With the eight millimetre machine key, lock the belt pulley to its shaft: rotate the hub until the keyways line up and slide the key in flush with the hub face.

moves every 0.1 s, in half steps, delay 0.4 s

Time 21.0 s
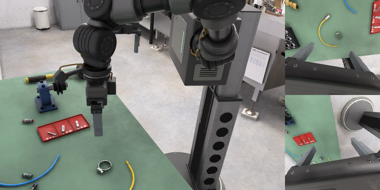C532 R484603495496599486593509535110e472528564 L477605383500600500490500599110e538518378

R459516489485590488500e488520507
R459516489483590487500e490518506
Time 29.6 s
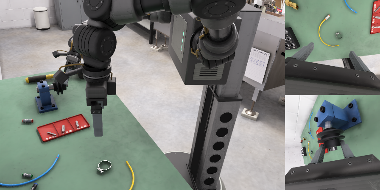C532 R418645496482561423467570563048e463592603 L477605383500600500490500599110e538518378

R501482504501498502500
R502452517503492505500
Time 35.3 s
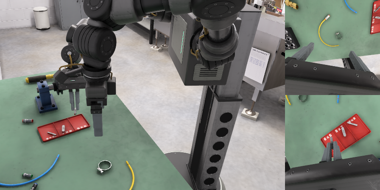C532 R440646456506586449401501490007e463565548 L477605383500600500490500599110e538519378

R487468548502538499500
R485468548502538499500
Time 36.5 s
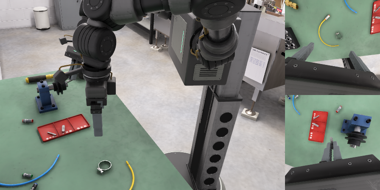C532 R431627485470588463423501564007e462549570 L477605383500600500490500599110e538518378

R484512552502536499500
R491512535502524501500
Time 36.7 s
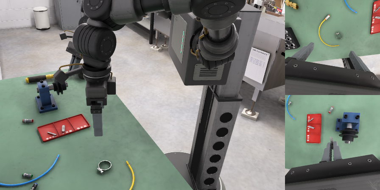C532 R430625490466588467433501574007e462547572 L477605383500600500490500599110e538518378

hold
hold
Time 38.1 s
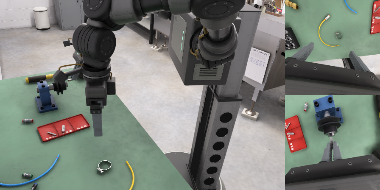C532 R428639502459589479455500589007e460556573 L477605383500600500490500599110e538518378

R495502497
R497504497
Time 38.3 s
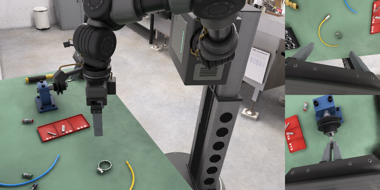C532 R428640502459589479455500589007e460556573 L477605383500600500490500599110e538518378

R494504498
R493502496
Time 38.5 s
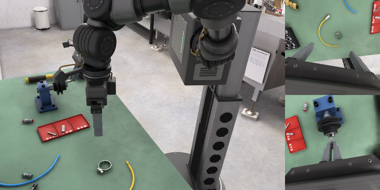C532 R427640501459589479455500589007e460556573 L477605383500600500490500599110e538518378

R491502496
R491502496499500504500
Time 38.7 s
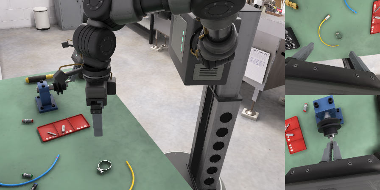C532 R426640501459589479455500589007e460557572 L477605383500600500490500599110e538518378

R493502496497500505500
R495500497496500507500
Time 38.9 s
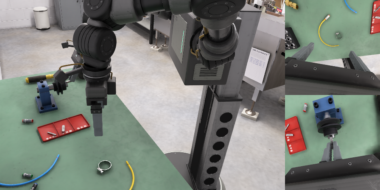C532 R426640501458589479455500589007e460557572 L477605383500600500490500599110e538518378

R496500499
hold
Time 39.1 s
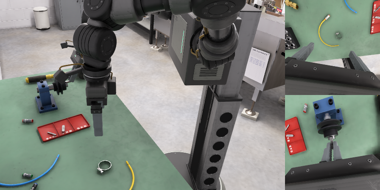C532 R425640500458588479455500589007e460557572 L477605383500600500490500599110e538518378

hold
hold
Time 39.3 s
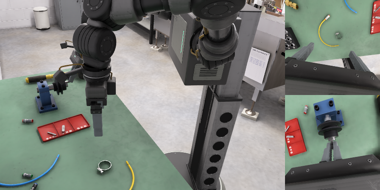C532 R424641500456587478455500589007e459558572 L477605383500600500490500599110e538518378

R496500499499500502500
R495500497497500503500
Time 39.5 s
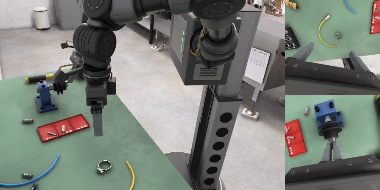C532 R424641500455586477455500589007e459558572 L477605383500600500490500599110e538518378

R491500496
R491500496499500502514
R493500496499500502510
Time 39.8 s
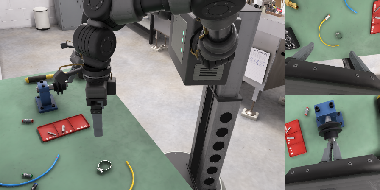C532 R424641500455586477455500589007e459558572 L477605383500600500490500599110e538518378

L500500500
R498500499
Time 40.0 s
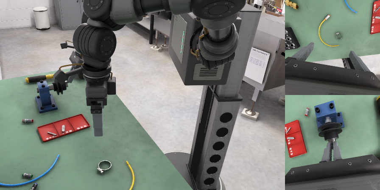C532 R423641500454586476455500589007e459559573 L477605383500600500490500599110e538518378

R501498502501500498500
R511498507507500487500e504484491
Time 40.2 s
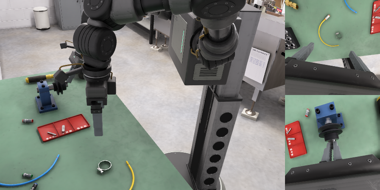C532 R422641499454586477455500589010e459559572 L477605383500600500490500599110e538518378

R520496511512500476500
R526498511516500471500
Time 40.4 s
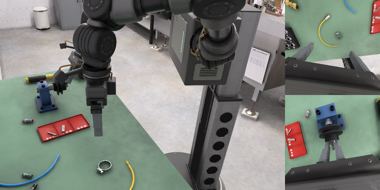C532 R422641499453585476455500589017e459559572 L477605383500600500490500599110e538518378

R528500512516500469500
R524504512516500469500
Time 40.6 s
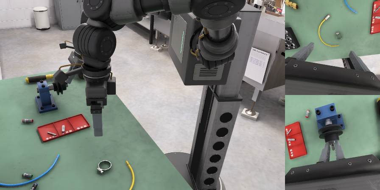C532 R422641499455586477455500589017e459558572 L477605383500600500490500599110e538518378

R518504511514500471483
R511504507512500476500
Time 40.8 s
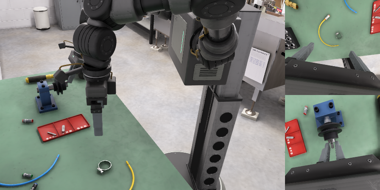C532 R424640500463591481455500589017e460556569 L477605383500600500490500599110e538518378

R506502502508500484500
R500502500504500491500
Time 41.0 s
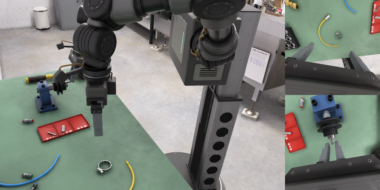C532 R427641501472595486455500589017e460555566 L477605383500600500490500599110e538518378

R497500497
hold
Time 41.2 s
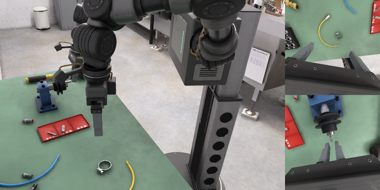C532 R429641502482598490455500589016e461556563 L477605383500600500490500599110e538518378

hold
hold
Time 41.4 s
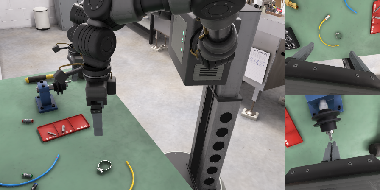C532 R429641502487599493455500589000e461556561 L477605383500600500490500599110e538518378

hold
R492500498
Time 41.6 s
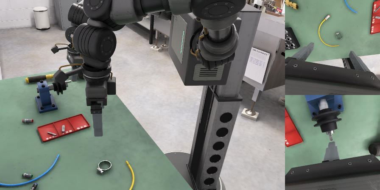C532 R429641502488599493455500589000e461556560 L477605383500600500490500599110e538518378

R485500494
R482500491
R480498491
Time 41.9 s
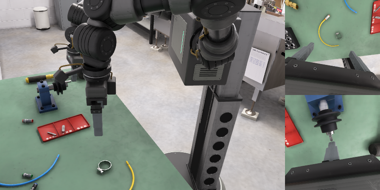C532 R428641502488599493455500589000e461556560 L477605383500600500490500599110e538518378

R480498491
R482500491
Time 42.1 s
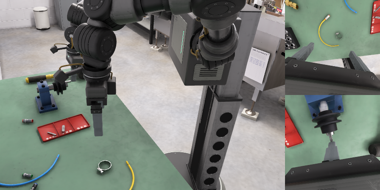C532 R427641502488599493455500589000e461556559 L477605383500600500490500599110e538518378

R487500493
R489500495
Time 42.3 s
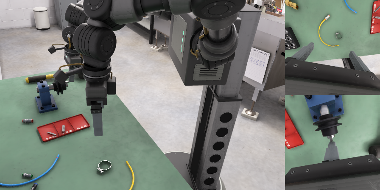C532 R425641501488599493455500589000e462557557 L477605383500600500490500599110e538518378

R491500496
R493502496
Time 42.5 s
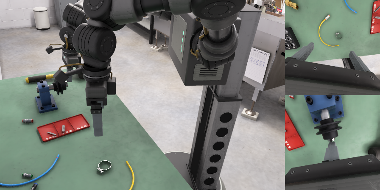C532 R423641500488599493455500589000e462557555 L477605383500600500490500599110e538518378

R495500497
hold
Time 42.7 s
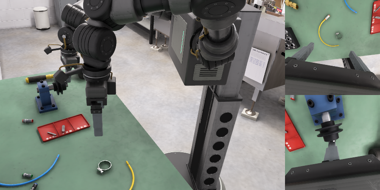C532 R422641499488599493455500589000e462557554 L477605383500600500490500599110e538518378

hold
hold
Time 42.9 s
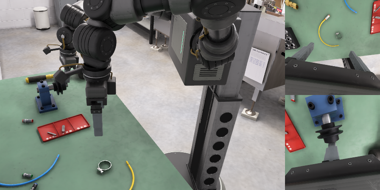C532 R422641499488599493455500589000e462558553 L477605383500600500490500599110e538518378

R501496502
R507488506498500501540
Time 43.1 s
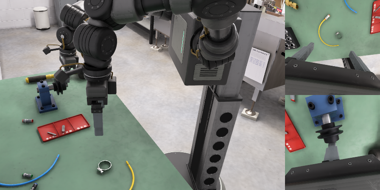C532 R422641499488599494455500589000e462558553 L477605383500600500490500599110e538518378

R511460511488502507540e494468561
R512430516476502512540e494456600
R505404520467504516540e498452624
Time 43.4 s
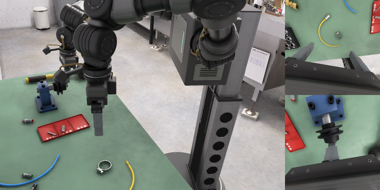C532 R422641499488599494455500589000e462558553 L477605383500600500490500599110e538518378

R498398522463504515540
R491398518463504515540
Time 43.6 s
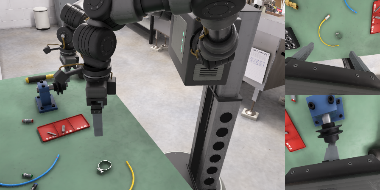C532 R422640499488599493455501589007e462555558 L477605383500600500490500599110e538518378

R488410515465502514540
R492442508477502508538
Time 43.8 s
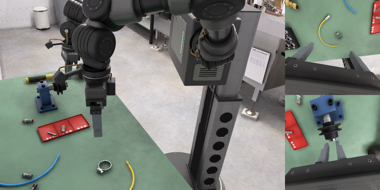C532 R423632501482597484455507589036e462550570 L477606383500600500490500599110e538518378

hold
R501498498
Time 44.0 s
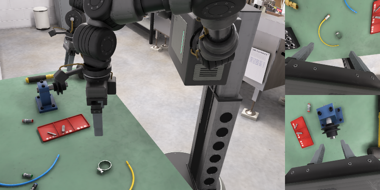C532 R423621503477593472456516588065e462547581 L477605384500600500490500599110e538518378

hold
hold
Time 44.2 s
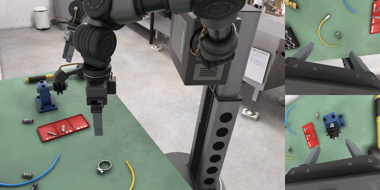C532 R422613504472588462456524587094e463547589 L477605383500600500490500599110e538518378

hold
R501500502
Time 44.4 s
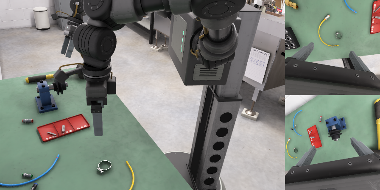C532 R422612505471587460456525586110e463547589 L477605384500600500490500599110e538518378

hold
hold
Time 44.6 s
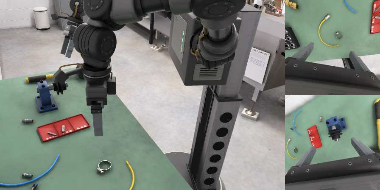C532 R421612504471587460456525586110e463547589 L477605383500600500490500599110e538518378

hold
hold
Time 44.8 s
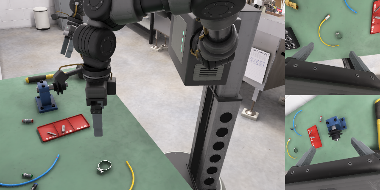C532 R421612504471587460456525586110e463547589 L477605383500600500490500599110e538518378

hold
hold
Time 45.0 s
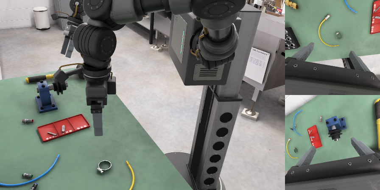C532 R422612504471587460456525586110e463547589 L477605383500600500490500599110e538518378

hold
hold
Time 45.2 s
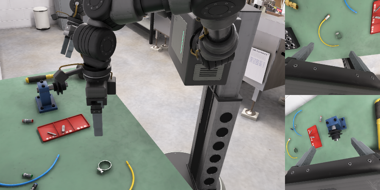C532 R422612504471587460456525586110e463547589 L477605383500600500490500599110e538518378

hold
hold
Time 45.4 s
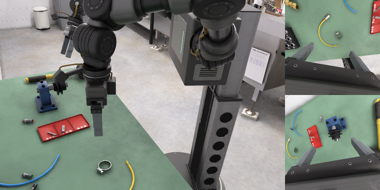C532 R422612504471587460456525586110e463547589 L477605383500600500490500599110e538518378

hold
hold
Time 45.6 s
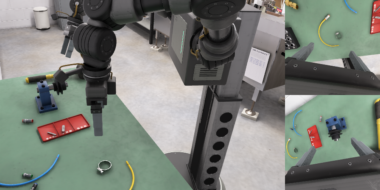C532 R422612504471587460456525586110e463547589 L477605383500600500490500599110e538518378

done
